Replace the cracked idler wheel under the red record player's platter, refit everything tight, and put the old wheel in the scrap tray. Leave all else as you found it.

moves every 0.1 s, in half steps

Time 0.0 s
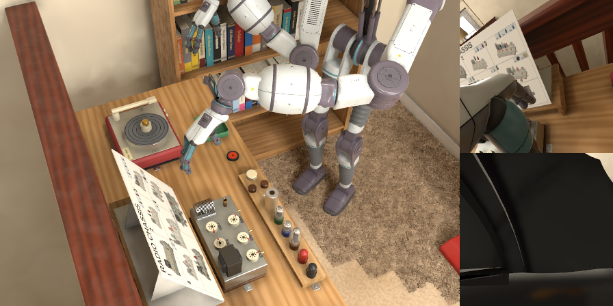C548 R473802673500600500433500426119t521486652i530630654m506630655e569811659 L474794516500600500568500574119t521513652i530370654m506370654e608741535

hold
L519500500
L547500497
L578500493
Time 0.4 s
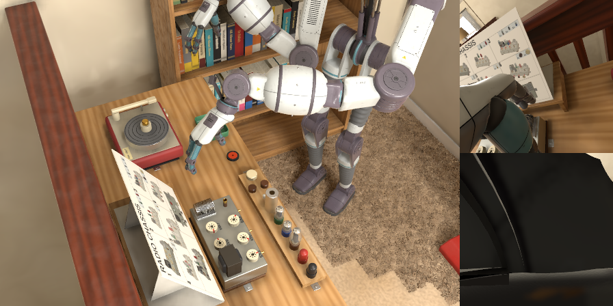C548 R473802673501600500433500426119t521486652i530630654m506630655e569811659 L481794516500600500568500574119t521513652i530370654m506370654e613742533

L600500492
L611498491e608502463
L615500492e611498466
L613498492e611496472
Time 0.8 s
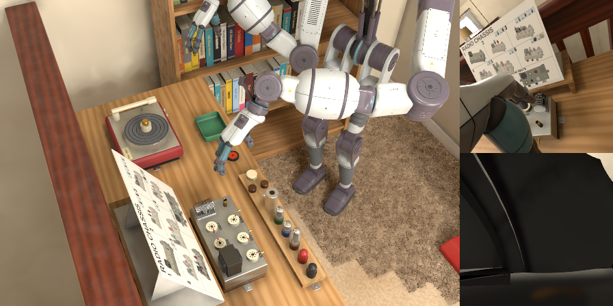C548 R474802673500600499433500426119t521486652i530630654m506630655e569811659 L504794514500600499568501574119t521514652i530370654m506370654e635743526

L613500492e611496478
L613500490e611494483
L615500490e612490487
L615500492e613486492
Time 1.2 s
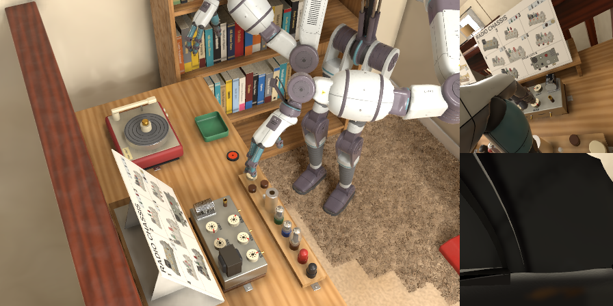C548 R473802673500600500433500426119t521486652i530630654m506630655e569811659 L527794513500600499568501574119t521514652i530370654m506370654e658742522

L613498492e611482497
L613500492e611480502
L615500492e614476507
L615500492e612472513
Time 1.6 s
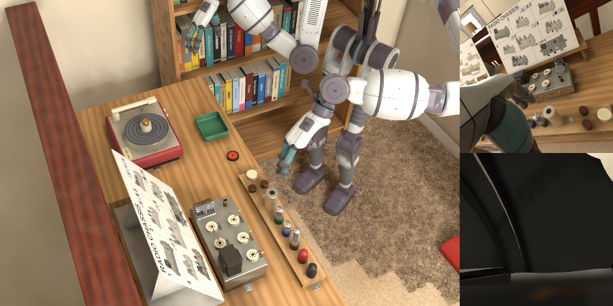C548 R473802673501600500433500426119t521486652i530630654m506630655e569811659 L551794512500600500568500574119t521514652i530370654m506370654e682738523

L613498492e613466517
L613500492e611462523
L613500492e611458527
L613498492e607454532
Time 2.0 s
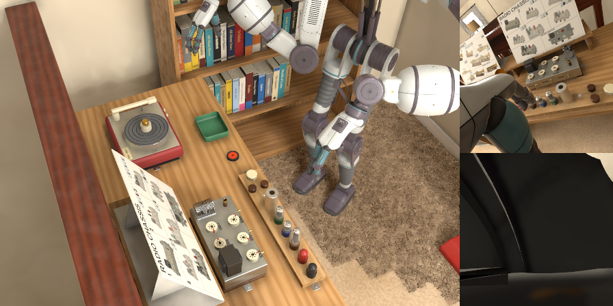C548 R473802673500600499433500426119t521486652i530630654m506630655e569811659 L575793510500600500568500574119t521514652i530370654m506370654e705730528

L613502492e604450537
L599500493
L578498493
L550502496
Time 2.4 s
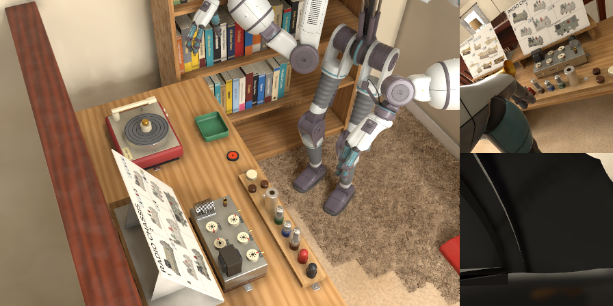C548 R474802673500600499433500426119t521486652i530630654m506630655e569811659 L594794509500600500567500574119t521514652i530370654m506370654e725721535

L520502498
hold
hold
hold
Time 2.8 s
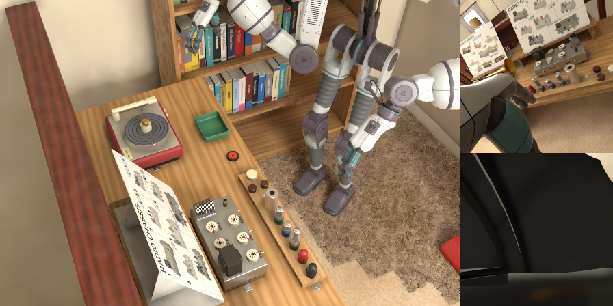C548 R473802673500600500433500426119t521486652i530630654m506630655e569811659 L595794509500600500567500574119t521514652i530370654m506370654e727719536

B501501500
B503504500
B506509500
B509514500
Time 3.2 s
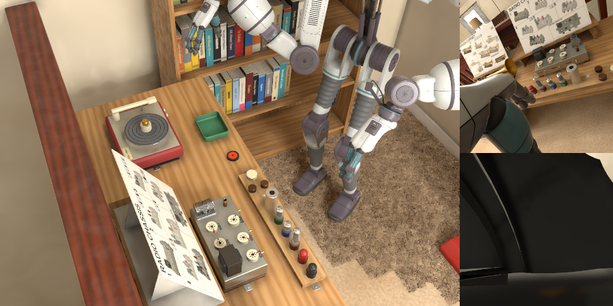C548 R474802671500600499433500426119t521486652i530630654m506630655e570811657 L595793507500600500567500574119t521514652i530370654m506370654e727719534

L502504494500500500500 B512518500
B515522500
B517525500
L500500500 B520528500
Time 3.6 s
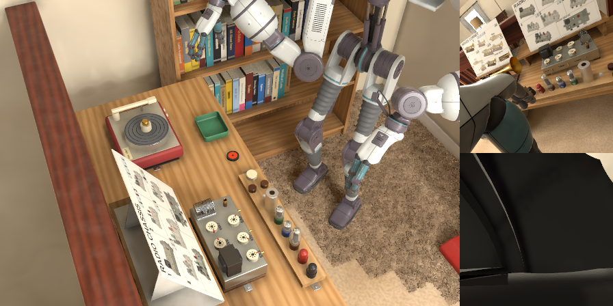C548 R476802661500600500433500426119t521486652i530630654m506630655e572811647 L598794497500600500567500574119t521514652i530370654m506370654e730719524

B522531499
B524534499
B525536500
B526538500
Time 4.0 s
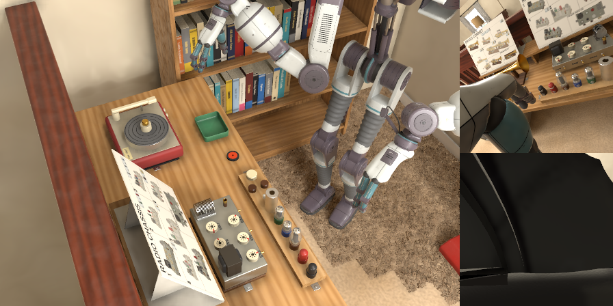C548 R480802642500600500433500426119t521486652i530630654m506630655e576811630 L602794478500600500568500574119t521514652i530370654m506370654e733719507

B526539500
B526539500
B527539500
B527539499
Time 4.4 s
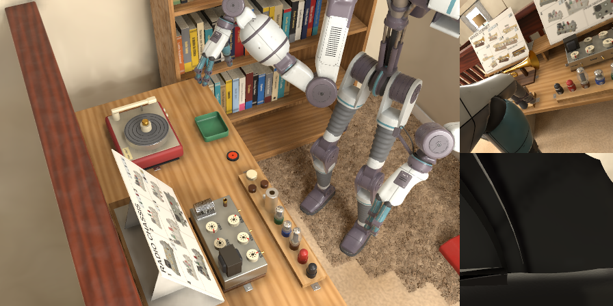C548 R485802622500600500432500426119t521486652i530630654m506630655e580811611 L606794459500600500568500574119t521514652i530370654m506370654e738719488

B526538499
B525536500
B523534500
B522532500
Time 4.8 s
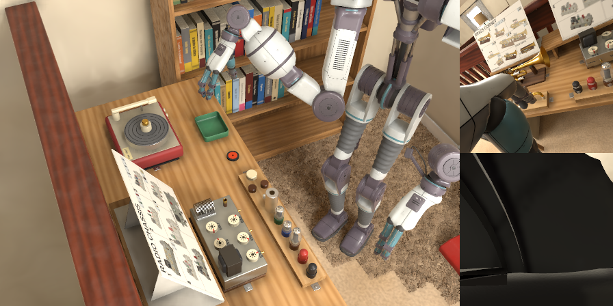C548 R489802605500600500432500426119t521486652i530630654m506630655e585811593 L610794441500600500568500574119t521514652i530370654m506370654e742719470

B520529500
B517525500
B515522500
B512518500
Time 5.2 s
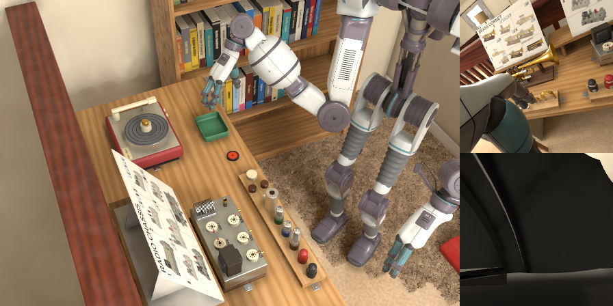C548 R492802593500600500432500426119t521486652i530630654m506630655e588811580 L613794429500600500568500574119t521514652i530370654m506370654e745719457

B509514500
B506509500
B504505500
hold
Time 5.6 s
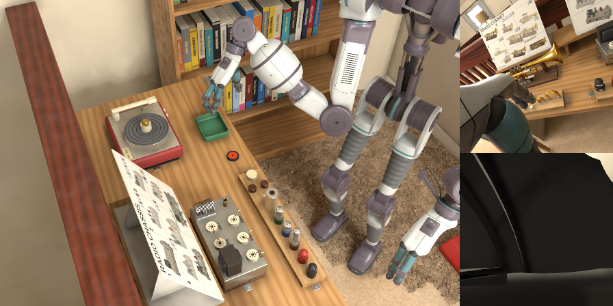C548 R493802588500600500432500426119t521486652i530630654m506630655e589811574 L614794424500600500568500574119t521514652i530370654m506370654e746719451

hold
hold
hold
hold
